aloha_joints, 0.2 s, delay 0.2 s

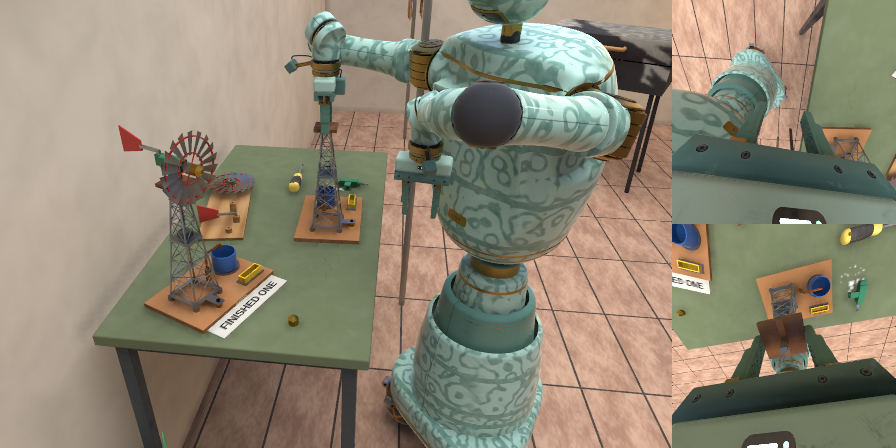R joints 91 72 -61 136 -126 135 47, 336 -295 294, -1 0 -100, -55 -84 0, 55. L joints 114 9 -105 130 118 -85 9, 275 11 191, 1 1 -100, 71 -71 0, 50. Torso joints 298. Base. Camera 895 768 729, -42 -75 -51, -88 48 0
[1.992, 0.151, -1.831, 2.272, 2.067, -1.487, 0.149, 0.45, 1.587, 1.265, -1.070, 2.369, -2.204, 2.358, 0.827, 0.50, 0.298, 0.000, 0.000, 0.000]

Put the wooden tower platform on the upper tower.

[1.993, 0.151, -1.831, 2.272, 2.068, -1.487, 0.150, 0.45, 1.581, 1.266, -1.071, 2.373, -2.205, 2.350, 0.832, 0.60, 0.298, 0.000, 0.000, 0.000]
